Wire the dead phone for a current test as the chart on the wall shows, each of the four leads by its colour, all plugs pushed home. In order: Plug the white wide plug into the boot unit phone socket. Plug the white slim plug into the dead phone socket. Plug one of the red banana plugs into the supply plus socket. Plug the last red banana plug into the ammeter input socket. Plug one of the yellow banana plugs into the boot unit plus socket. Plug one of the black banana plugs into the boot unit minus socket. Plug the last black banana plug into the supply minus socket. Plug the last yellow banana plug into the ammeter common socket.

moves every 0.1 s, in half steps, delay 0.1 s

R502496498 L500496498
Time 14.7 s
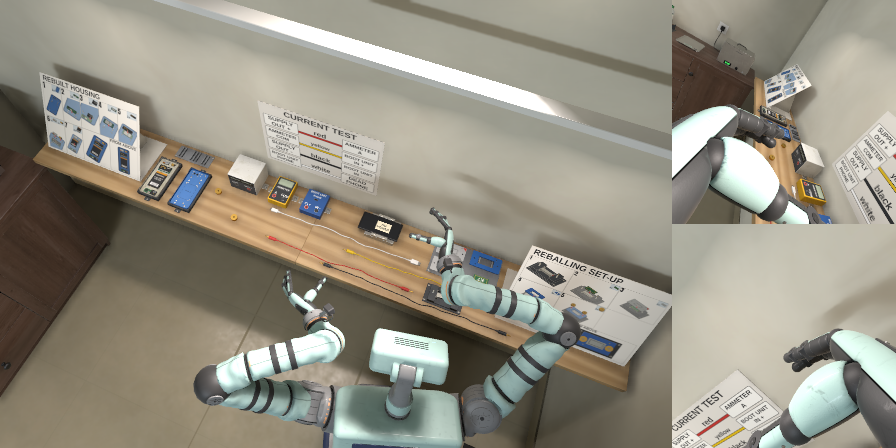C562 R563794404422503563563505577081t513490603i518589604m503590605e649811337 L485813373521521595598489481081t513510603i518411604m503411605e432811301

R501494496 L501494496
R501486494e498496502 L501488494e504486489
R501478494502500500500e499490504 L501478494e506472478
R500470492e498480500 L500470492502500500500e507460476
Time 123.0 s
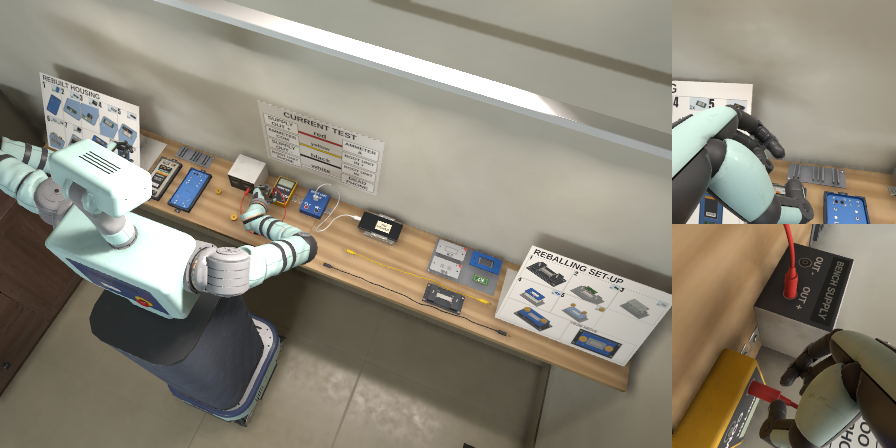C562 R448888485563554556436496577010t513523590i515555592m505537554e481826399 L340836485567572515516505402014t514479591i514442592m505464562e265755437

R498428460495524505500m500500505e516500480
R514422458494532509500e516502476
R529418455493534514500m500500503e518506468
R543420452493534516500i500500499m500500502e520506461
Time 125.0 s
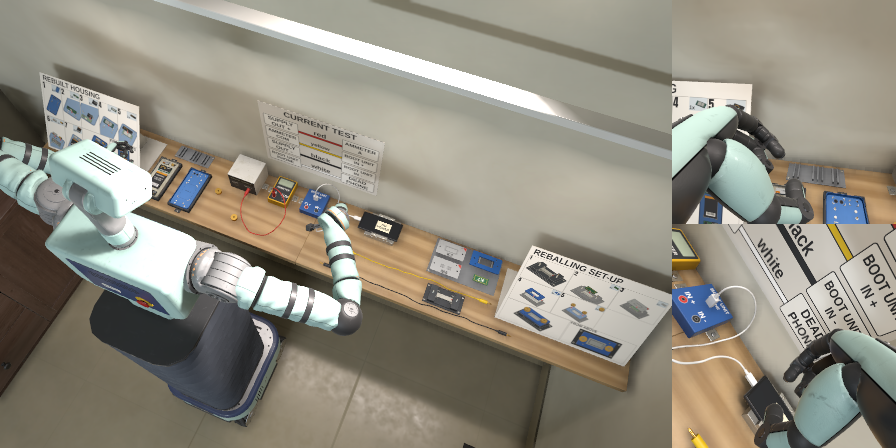C562 R511855436507600500521499598015t514520590i514558591m505537562e510801340 L340836485567572515516506402014t514479591i514442592m505464562e265755437

R554548476509510535500e493510487
R548548478511510532500e489528494
R541548481511510532500
R534548485511508534500
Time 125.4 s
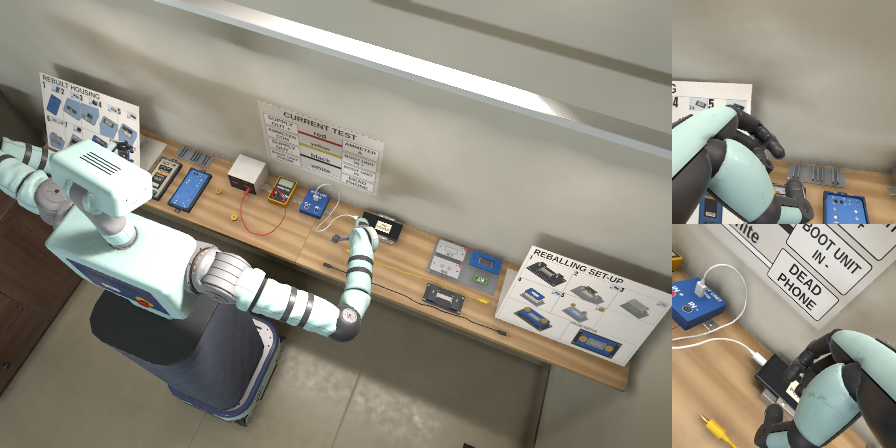C562 R523866431480598507529499596015t514520590i514558591m505537562e509803338 L340836485567572515516506402014t514479591i514442592m505464562e265755437

R526548486511506534500
R520546490511506532500
R515544495512506530500
R507542496512504526500
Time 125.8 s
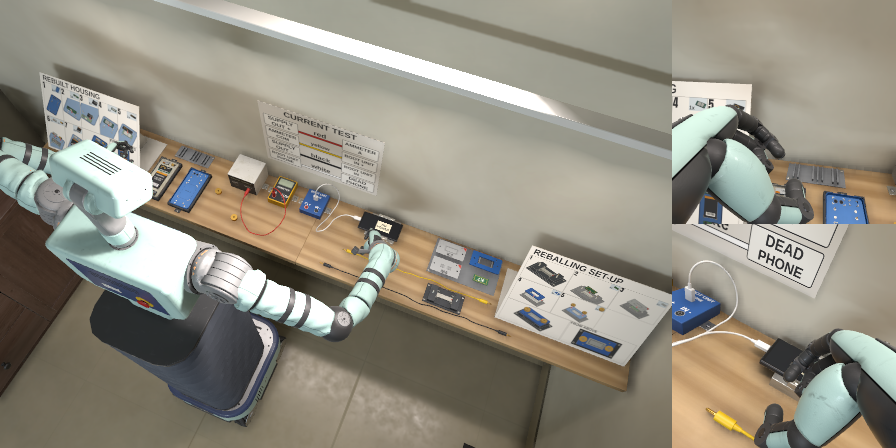C562 R529877428456588516534500594015t514520590i514558591m505537562e504815342 L340836485567572515516506402014t514479591i514442592m505464562e265755437

R502524498505502515500
hold
R498498498
hold
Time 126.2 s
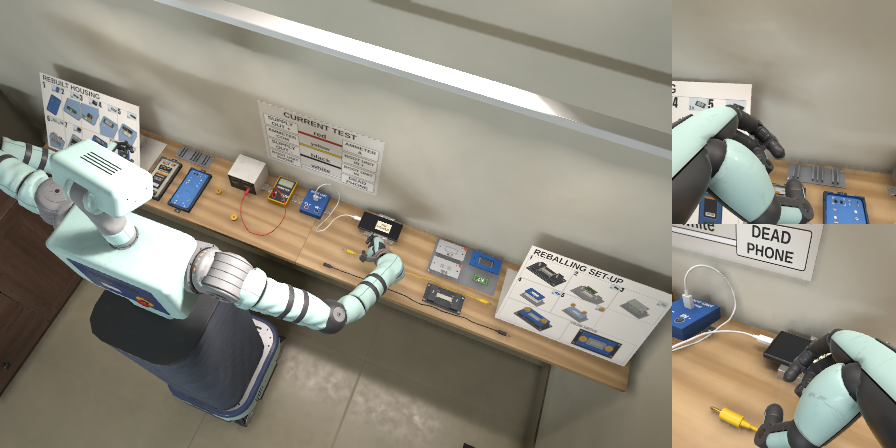C562 R529883428445581522536500593015t514520590i514558591m505537562e501821348 L340836485567573515516506402014t514479591i514442592m505464562e265755437

hold
hold
hold
R498498500
hold
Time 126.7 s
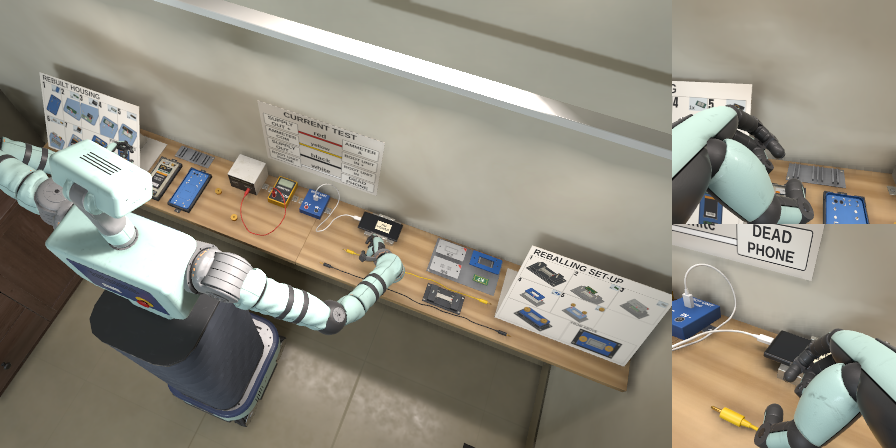C562 R529883428445581521536500593015t514520590i514558591m505537562e501821348 L340836485567572515516506402014t514479591i514442592m505464562e265755437

hold
hold
R481520506t500501500i500499500
R464546514500502500500t501507498i501494498m500500498
R466552513t500502500i500499500m499500500
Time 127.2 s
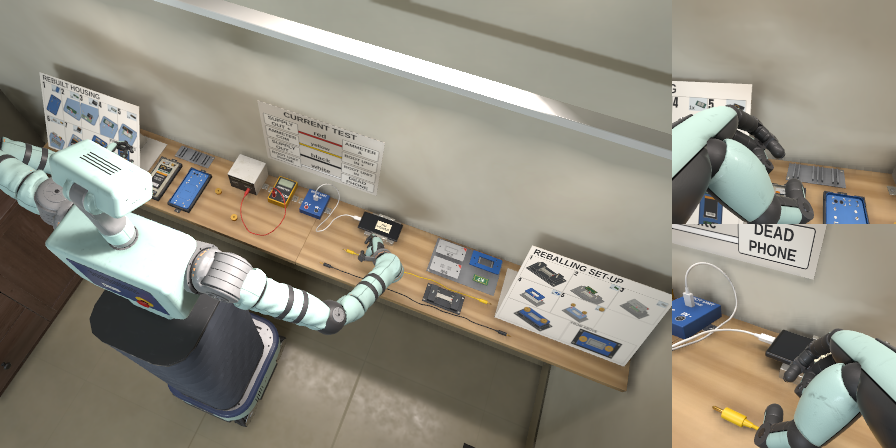C562 R526887429445581522536500593014t514521590i514558591m505537562e498824349 L340836485567572515516506402014t514479591i514442592m505464562e265755437

R473550510500502498500t501507498i501493498m500500498
R481542506t500498501i499501501m500500501
R486532503t500501500i500497500m501500500
R490526502500502500500t500497501i499503501m500500501
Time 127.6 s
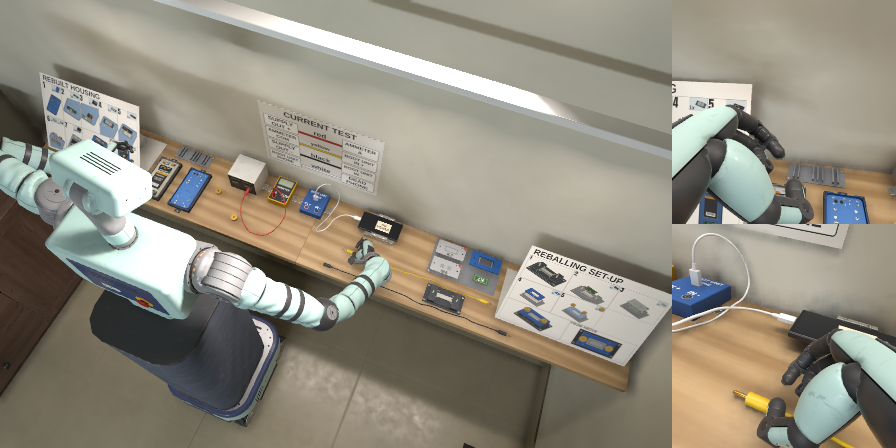C562 R521897431446581522537500593007t514526589i515553590m505537561e495829352 L340836485567572515516506402014t514479591i514442592m505464562e265755437

R492520502
R496514501
R498510500
R498504500
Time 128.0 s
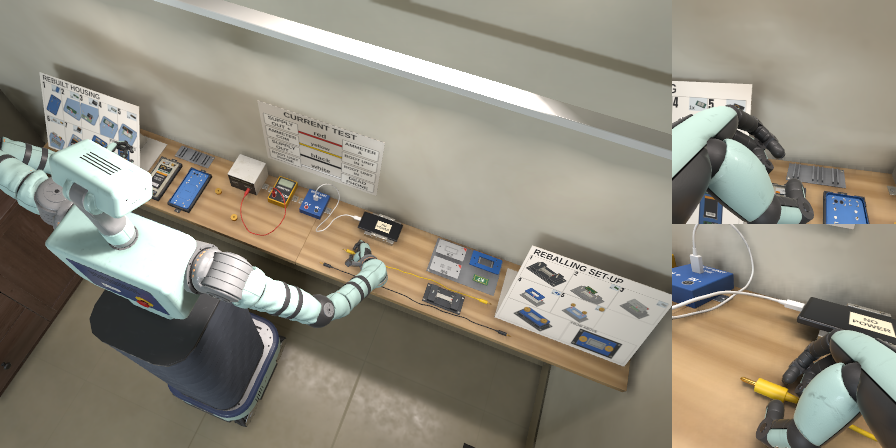C562 R520902432446581523538500592011t514523590i514556591m505537562e493831355 L340836485567572515516506402014t514479591i514442592m505464562e265755437

hold
hold
hold
Rt500499501i500500501
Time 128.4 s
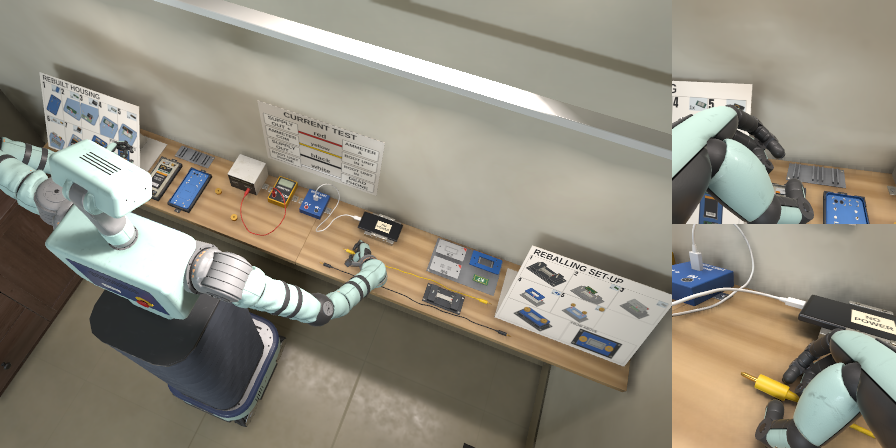C562 R519903432446581523538500592011t514523590i514556591m505537562e492831356 L340836485567572515516506402014t514479591i514442592m505464562e265755437

Rt500504501i500496501
hold
Ri501495500
Rt500503500i501495500
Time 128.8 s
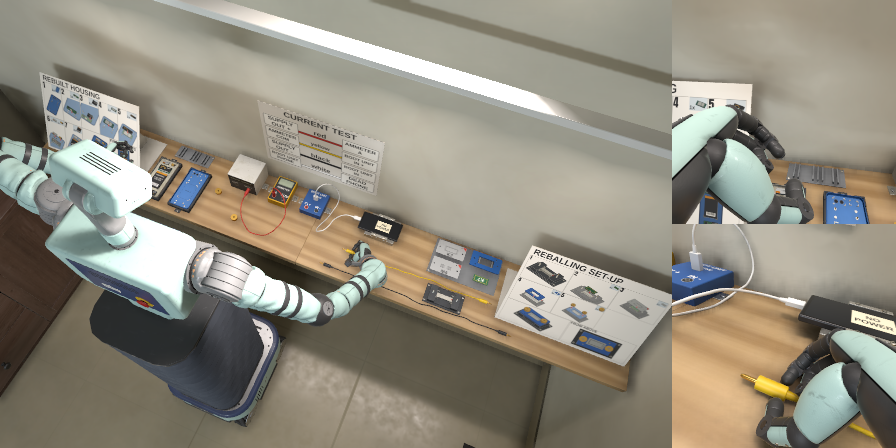C562 R519903432446581523538500592007t515526591i515553592m505537562e492831356 L340836485567572515516506402014t514479591i514442592m505464562e265755437

Ri501495500
Ri500495500
Ri500499500
Rt499500499i500497499
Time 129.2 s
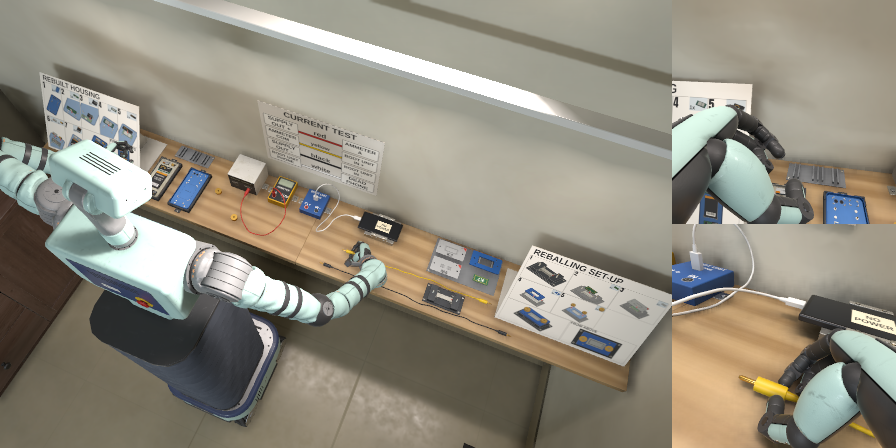C562 R519903432446581523538500592003t515527591i515549592m505537562e492831356 L340836485567572515516506402014t514479591i514442592m505464562e265755437

R500500498t500504498i501495497m500500498
Rt500506497i501493496m500500497
R500496498i501493497
R500488500m500500497
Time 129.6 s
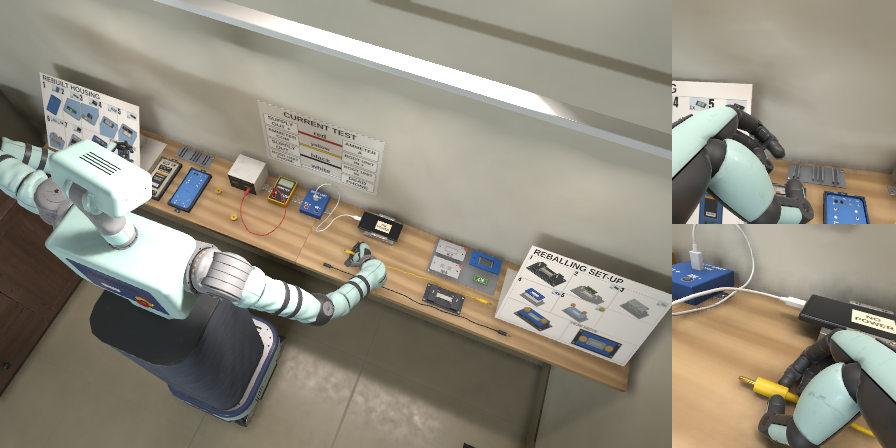C562 R519903432446581523538500592002t515527590i516547591m505537560e492831356 L340836485567572515516506402014t514479591i514442592m505464562e265755437

R502480500t500504499i501496499m500500497
R505472497t500502499i500498499
R509462496m500500497
R511454494m500500499
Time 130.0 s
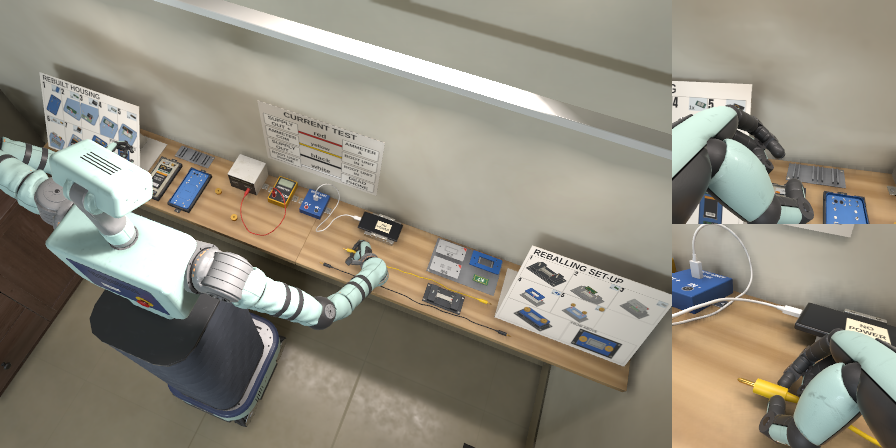C562 R520899432446581522538500592002t515527590i515547592m505537557e494830353 L340836485567572515516506402014t514479591i514442592m505464562e265755437

R507462494i501497498
R504480497t501504499i501496498m500500499
Rm500501499
Rt500503499i500498499
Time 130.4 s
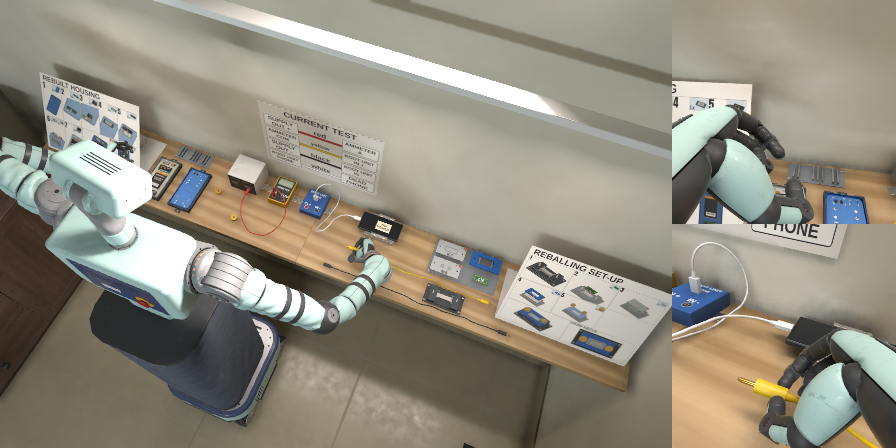C562 R522893431446581523538500592002t515527590i516547591m505537555e496827349 L340836485567572515516506402014t514479591i514442592m505464562e265755437

Rm500500501
R481486498497500495500t500504498i500497498m500500501
R448468495493500485500i501496498m500500499
R419460492491500477500t501505498i501495498e528442429
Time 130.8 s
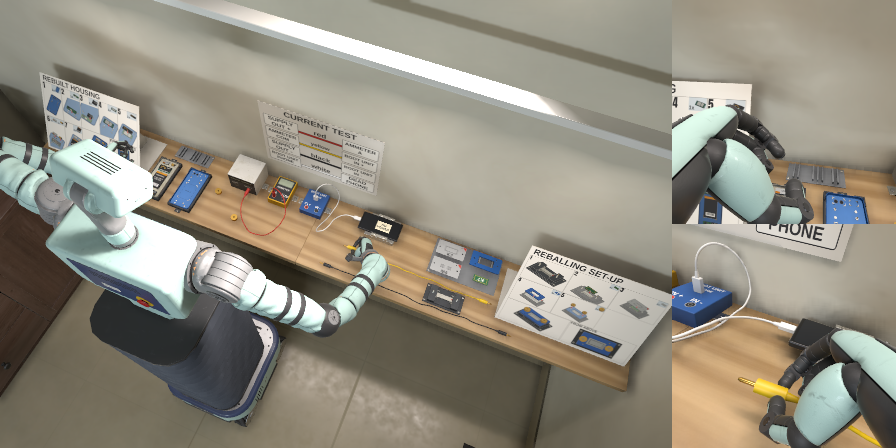C562 R519891431449583521538501592002t515527590i515547591m505537556e496826347 L340836485567573515516506402014t514479591i514442592m505464562e265755437

R402462490491500477500t501506498i501494498e534432446
R391466496492498479500t501507498i501493497m500500499e513464467
R389468515491496477500t501508497i501493496e478522484
R402474541491498475500i502492495m500500499
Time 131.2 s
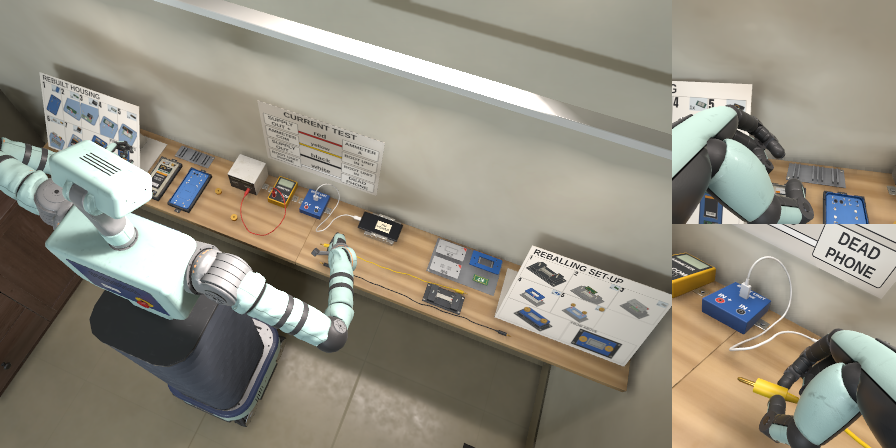C562 R497884430465593514538500593002t515528590i515547592m505537554e501815335 L340836485567572515516506402014t514479591i514442592m505464562e265755437

R421480563491500475500t501509496i502491495
R435484579488502474500
R445488587488500474500
R459484576490496473500
